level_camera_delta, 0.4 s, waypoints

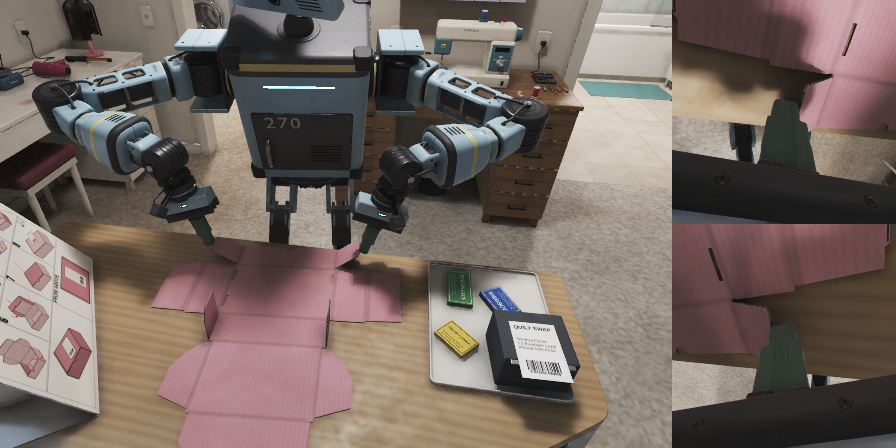R -290 621 780, 29 95 -9, -95 30 5, 0. L 68 620 754, -30 95 -4, -95 -30 7, 0. Base. Camera 669, 0 59 80, 100 -1 0

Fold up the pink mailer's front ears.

R549494498500500486500 L452494504501500514500 B500500500
